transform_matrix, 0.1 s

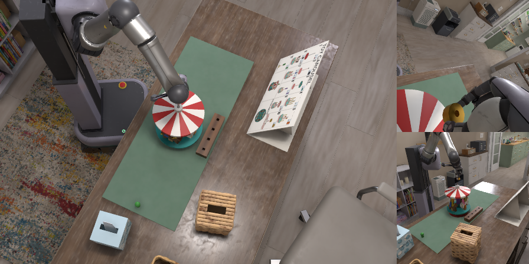R 375 -320 299, 1 1 -100, 13 99 1, 15, tips 13 20 105, 13 56 106, 5 38 53, -9 36 47. Base. Camera 345 -1005 1671, 6 35 -93, 100 -8 4
matrix: -0.991 0.134 0.013 0.375 0.134 0.991 0.006 -0.320 -0.012 0.007 -1.000 0.299; gripper: 0.015; thumb: 0.013 0.020 0.105; index: 0.013 0.056 0.106; middle: 0.005 0.038 0.053; ring: -0.009 0.036 0.047
base: 0.000 0.000 0.000

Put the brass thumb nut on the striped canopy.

matrix: -1.000 -0.005 0.003 0.375 -0.005 1.000 -0.001 -0.365 -0.003 -0.001 -1.000 0.304; gripper: 0.000; thumb: 0.013 0.031 0.102; index: 0.014 0.044 0.103
